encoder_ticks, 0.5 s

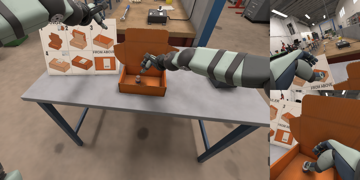R joints 123 15 52 83 20 -1 5, 636 38 112, 6 63 -78, 100 -2 6, 36, tips 13 15 104, 17 63 105, 4 63 105, -10 62 102. L joints 148 30 44 85 38 6 1, 673 212 305, 57 -34 -75, -80 -46 -40, 35, tips 13 -15 104, 18 -63 105, 3 -63 105, -10 -64 102. Torso joints 562. Base. Camera 133 11 495, 67 8 -73, 13 -99 0
3448,2214,2636,2992,2270,2035,2101,36,13,15,104,17,63,105,4,63,105,-10,62,102,3733,2392,2544,3013,2479,2111,2055,35,13,-15,104,18,-63,105,3,-63,105,-10,-64,102,562,0,0,2048

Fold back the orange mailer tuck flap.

3486,2267,2683,3113,2429,2140,2326,36,13,15,104,18,64,105,4,63,105,-10,64,102,3732,2392,2543,3013,2479,2112,2056,35,13,-15,105,18,-63,105,3,-63,105,-10,-64,102,563,0,0,2048
